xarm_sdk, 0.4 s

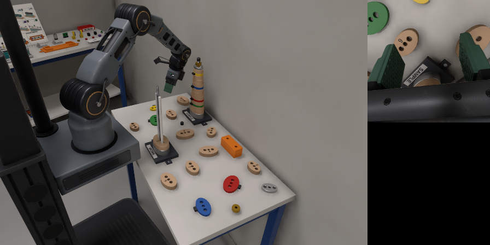R 531 199 133, -18 23 -96, 78 63 0, 73. Base. Camera -155 -781 723, 51 65 -56, 79 -62 0
arm.set_servo_cartesian([530.6, 199.3, 133.3, 179.9, -17.0, 128.7])
arm.set_gripper_position(658)
base.move(0.0, 0.0, 0.0)

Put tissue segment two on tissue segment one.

arm.set_servo_cartesian([572.4, 213.3, 111.8, 180.0, -10.6, 112.0])
